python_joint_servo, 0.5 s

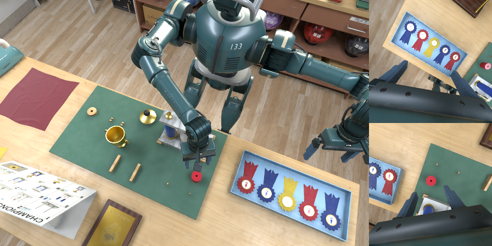R joints 112 -5 -113 63 -64 69 28, 535 89 182, 17 12 -98, 56 -83 0, 66. L joints 115 84 -83 104 -87 111 -140, 382 462 295, 20 7 -98, 34 -94 1, 110. Torso joints 404. Base. Camera 771 136 984, -41 -18 -90, -41 91 1
right.servo_j([1.958, -0.079, -1.968, 1.105, -1.125, 1.205, 0.486])
right.gripper.move(0.066)
left.servo_j([2.010, 1.462, -1.448, 1.820, -1.518, 1.935, -2.444])
left.gripper.move(0.110)
torso.move(0.404)
base.move(0.000, 0.000, 0.000)

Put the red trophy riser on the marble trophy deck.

right.servo_j([1.749, -0.024, -1.985, 1.120, -1.215, 0.973, 0.003])
left.servo_j([2.010, 1.462, -1.448, 1.821, -1.518, 1.934, -2.443])
